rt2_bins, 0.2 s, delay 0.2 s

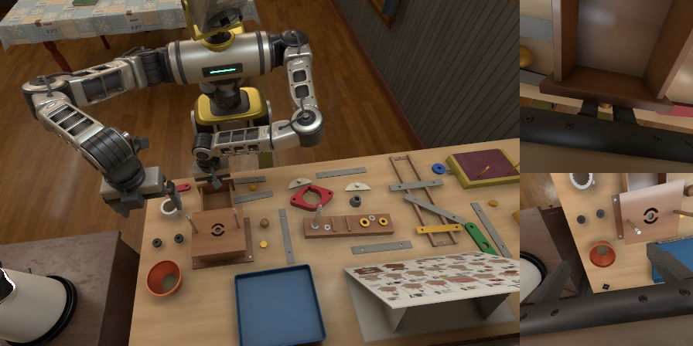R 501 -203 270, 0 0 -100, 0 100 0, 110. L 308 -82 32, -1 0 -100, -1 -100 0, 18. Base. Camera 838 22 827, -57 5 -82, 15 99 -4

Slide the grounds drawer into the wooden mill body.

0 128 128 128 128 128 128 0 141 129 127 128 128 126 255 128 128 128
